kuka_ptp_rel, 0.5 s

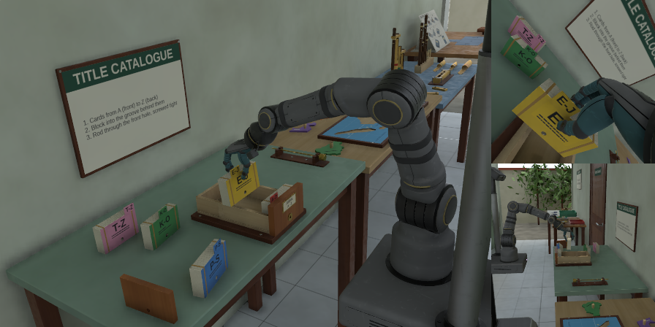R joints 99 -19 96 112 27 22 -16, 536 30 170, 14 -9 -99, 99 -3 15, 25, tips 13 20 104, 17 57 105, 4 57 105. Torso joints 502. Base. Camera -160 915 677, 55 -74 -39, -82 -57 -7

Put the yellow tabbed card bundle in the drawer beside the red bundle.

PTP_REL {A1 17.27, A2 -3.40, A3 9.46, A4 -7.80, A5 2.13, A6 15.23, A7 -5.82}
GRIP(9.8)
